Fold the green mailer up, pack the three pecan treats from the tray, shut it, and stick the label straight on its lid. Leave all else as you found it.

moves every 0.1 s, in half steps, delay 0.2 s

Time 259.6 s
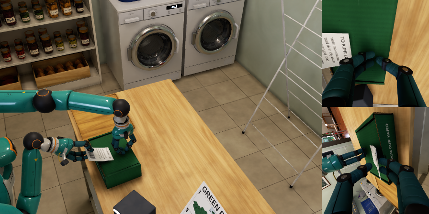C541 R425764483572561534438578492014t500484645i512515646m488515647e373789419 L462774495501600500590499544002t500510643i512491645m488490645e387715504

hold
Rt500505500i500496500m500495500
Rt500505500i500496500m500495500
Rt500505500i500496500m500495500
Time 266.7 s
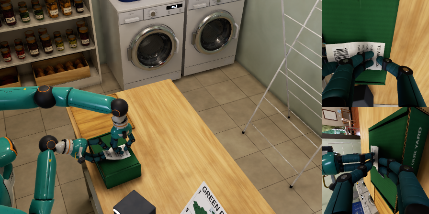C541 R439769488582548531458587475015t500484646i512515646m488517648e385787411 L460774496500600500590500544003t500509643i512489645m488489645e387715510

Li500500501
L499516503
R503502501
hold
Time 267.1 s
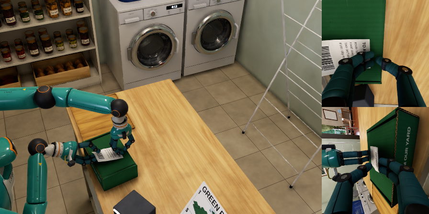C541 R432769484582548531458587475014t500484646i512515646m488515646e381789409 L460774495500600500590500544002t500509643i512489645m488490645e387715509

hold
hold
R504502502
hold
hold
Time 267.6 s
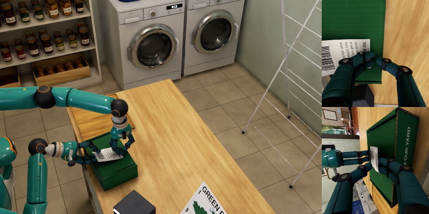C541 R432769484582548531458587475014t500484646i512515646m488515646e381789410 L460774495500600500590500544002t500509643i512489645m488490645e387715510

R501502502
hold
hold
Rm500501500 L499500503
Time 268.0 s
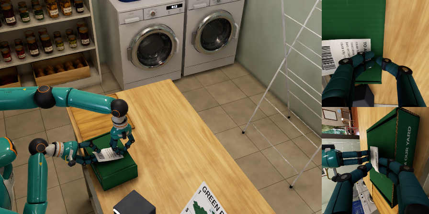C541 R432769485582548531458587475014t500484646i512515646m488515646e381789410 L460774495500600500590500544002t500509643i512489645m488490645e387715510

R503500501499500503500t500497500i500503500m500504500 L499486503
R506494503495502512500 L501472506500494500500
R510492506491502524500t500496500i500504500m500505500 L500464507500488500500t500503501i500498501m500497501
R513496506487502530500t500496500i500504500m500506500 L501468506t500503501
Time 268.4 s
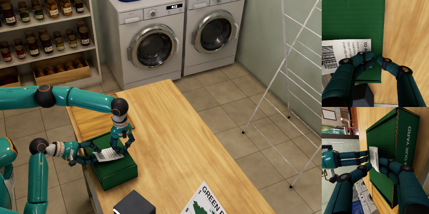C541 R433769485581550531456586474017t500483646i512517646m488516646e382790410 L460772496500600500590500544005t500511644i512489645m488490645e387714510

R514500508487502530500t500496500i500504500m500507500 L505476504t500502501
R516502507488502528500t500496500i500504500m500507500 L503490501
R516502507489502525500t500496500i500504500m500507500 L502498499
R514500508489502525500t500496500i500504500m500506500e505470545
